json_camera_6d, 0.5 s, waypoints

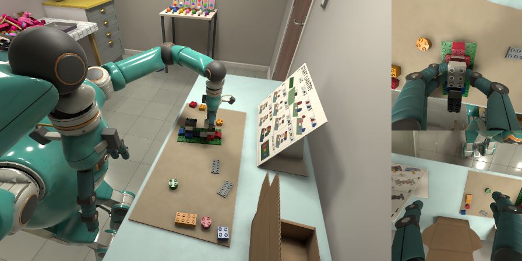R -164 98 389, -2 74 67, 3 -67 74, 126, tips 0 -75 146, 12 74 147, -12 74 147. L 65 -34 877, -2 72 70, -9 69 -71, 26, tips 0 21 144, 12 -21 146, -12 -21 146. Base. Camera 1454, 2 -74 -67
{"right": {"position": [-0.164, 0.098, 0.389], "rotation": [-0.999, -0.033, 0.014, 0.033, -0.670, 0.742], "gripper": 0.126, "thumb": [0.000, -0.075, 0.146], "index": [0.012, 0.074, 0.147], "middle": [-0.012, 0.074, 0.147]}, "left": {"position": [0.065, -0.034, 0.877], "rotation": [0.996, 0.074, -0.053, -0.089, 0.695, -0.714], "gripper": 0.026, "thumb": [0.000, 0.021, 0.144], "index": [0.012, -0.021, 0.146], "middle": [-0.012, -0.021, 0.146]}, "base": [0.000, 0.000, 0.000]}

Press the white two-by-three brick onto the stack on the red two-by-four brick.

{"right": {"position": [-0.163, 0.098, 0.389], "rotation": [-0.999, -0.034, 0.014, 0.033, -0.670, 0.742], "gripper": 0.126, "thumb": [0.000, -0.075, 0.146], "index": [0.012, 0.074, 0.147], "middle": [-0.012, 0.074, 0.147]}, "left": {"position": [0.064, -0.024, 0.888], "rotation": [0.994, 0.086, -0.062, -0.104, 0.695, -0.712], "gripper": 0.011, "thumb": [0.000, 0.001, 0.136], "index": [0.012, -0.003, 0.140], "middle": [-0.012, -0.005, 0.141]}, "base": [0.000, 0.000, 0.000]}
